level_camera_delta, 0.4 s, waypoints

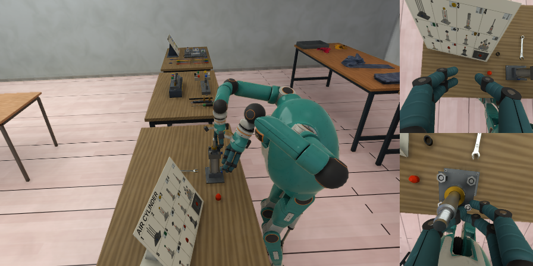R 79 756 1139, -1 100 2, -19 -2 98, 0, tips 0 -7 144, 12 13 147, -12 -4 141. L 75 603 779, -42 91 -2, -1 2 100, 30, tips 0 24 146, 12 -23 147, -12 -23 147. Base. Camera 940, -2 51 86, 100 3 0

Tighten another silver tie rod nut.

R500499500499505500500t500503498i500496499m500499499 L500500500500500500499t500501500i500500500m500500500 B500500500
